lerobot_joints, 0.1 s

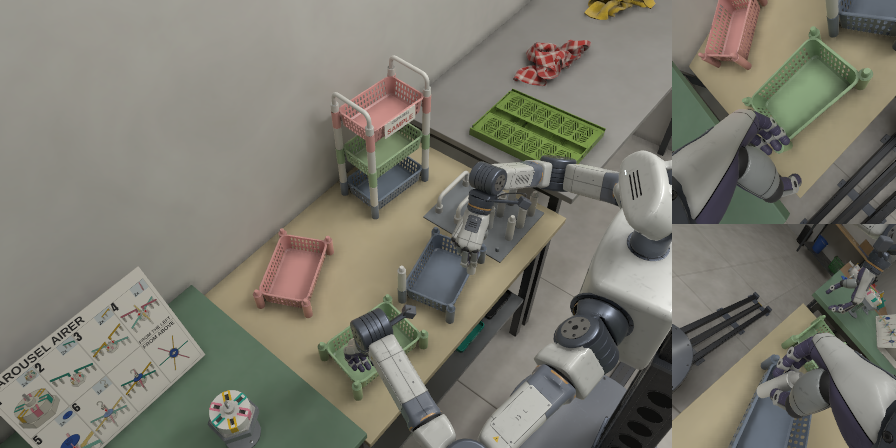R joints 57 23 -51 114 82 -88 -19, 410 14 166, -1 0 -100, -12 99 0, 15, tips 15 31 124, 24 59 126, 6 63 125, -10 42 56, -22 42 51. L joints 54 76 -48 107 83 -87 4, 455 404 146, -37 16 -91, -84 35 41, 42, tips 15 -19 124, 21 -75 125, 4 -75 125, -12 -76 122, -27 -78 109. Torso joints 587. Base. Camera 38 945 1508, 43 -48 -77, -81 -58 -9
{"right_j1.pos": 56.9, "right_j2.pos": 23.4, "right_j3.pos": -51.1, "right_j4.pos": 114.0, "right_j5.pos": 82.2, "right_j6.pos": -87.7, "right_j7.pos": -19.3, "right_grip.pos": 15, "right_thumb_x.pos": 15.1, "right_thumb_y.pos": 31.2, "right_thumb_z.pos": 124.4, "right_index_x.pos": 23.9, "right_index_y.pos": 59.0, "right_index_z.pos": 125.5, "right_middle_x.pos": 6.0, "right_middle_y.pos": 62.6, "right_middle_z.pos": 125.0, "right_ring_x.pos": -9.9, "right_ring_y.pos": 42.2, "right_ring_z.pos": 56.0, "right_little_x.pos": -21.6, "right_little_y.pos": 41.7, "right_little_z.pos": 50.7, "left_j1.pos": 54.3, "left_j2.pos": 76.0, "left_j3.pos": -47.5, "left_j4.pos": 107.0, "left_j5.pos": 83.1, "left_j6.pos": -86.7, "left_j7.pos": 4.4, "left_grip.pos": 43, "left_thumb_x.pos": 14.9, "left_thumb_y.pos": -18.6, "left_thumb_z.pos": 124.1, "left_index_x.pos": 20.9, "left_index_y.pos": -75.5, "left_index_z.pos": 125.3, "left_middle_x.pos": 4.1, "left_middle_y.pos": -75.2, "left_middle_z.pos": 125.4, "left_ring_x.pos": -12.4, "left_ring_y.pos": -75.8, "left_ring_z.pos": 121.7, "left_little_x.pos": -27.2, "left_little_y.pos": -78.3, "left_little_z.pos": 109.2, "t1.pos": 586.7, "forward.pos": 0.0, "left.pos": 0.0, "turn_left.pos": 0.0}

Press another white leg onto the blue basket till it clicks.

{"right_j1.pos": 58.4, "right_j2.pos": 15.8, "right_j3.pos": -55.6, "right_j4.pos": 111.8, "right_j5.pos": 72.3, "right_j6.pos": -85.0, "right_j7.pos": -8.0, "right_grip.pos": 0, "right_thumb_x.pos": 16.2, "right_thumb_y.pos": 45.8, "right_thumb_z.pos": 119.3, "right_index_x.pos": 22.4, "right_index_y.pos": 51.3, "right_index_z.pos": 122.9, "right_middle_x.pos": 6.0, "right_middle_y.pos": 55.8, "right_middle_z.pos": 122.3, "right_ring_x.pos": -10.0, "right_ring_y.pos": 42.5, "right_ring_z.pos": 55.7, "right_little_x.pos": -21.2, "right_little_y.pos": 41.7, "right_little_z.pos": 50.5, "left_j1.pos": 54.3, "left_j2.pos": 76.1, "left_j3.pos": -47.5, "left_j4.pos": 107.0, "left_j5.pos": 83.2, "left_j6.pos": -86.6, "left_j7.pos": 4.4, "left_grip.pos": 44, "left_thumb_x.pos": 14.7, "left_thumb_y.pos": -18.3, "left_thumb_z.pos": 124.2, "left_index_x.pos": 20.9, "left_index_y.pos": -75.7, "left_index_z.pos": 125.2, "left_middle_x.pos": 4.1, "left_middle_y.pos": -75.1, "left_middle_z.pos": 125.4, "left_ring_x.pos": -12.4, "left_ring_y.pos": -75.7, "left_ring_z.pos": 121.7, "left_little_x.pos": -27.2, "left_little_y.pos": -78.2, "left_little_z.pos": 109.2, "t1.pos": 586.7, "forward.pos": 0.0, "left.pos": 0.0, "turn_left.pos": 0.0}
